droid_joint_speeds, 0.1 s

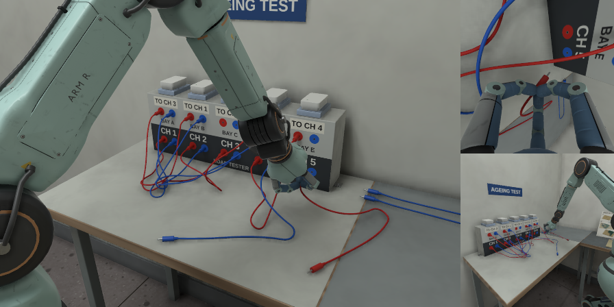R joints 11 28 112 -37 -8 65, 573 -105 77, 60 -6 -80, 62 -59 51, 0, tips 0 -9 133, 5 3 131, -7 6 133. Torso joints 218. Base. Camera -153 -468 546, 71 56 -43, 61 -79 -3

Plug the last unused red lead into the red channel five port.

[0.19, 0.11, 0.11, -0.46, -0.64, 0.82, 1.00, 0.000, 0.000, 0.000, 0.000, 0.000, 0.000, 0.000, 0.000, 0.000, 0.000, 0.000, 0.000, 0.00]
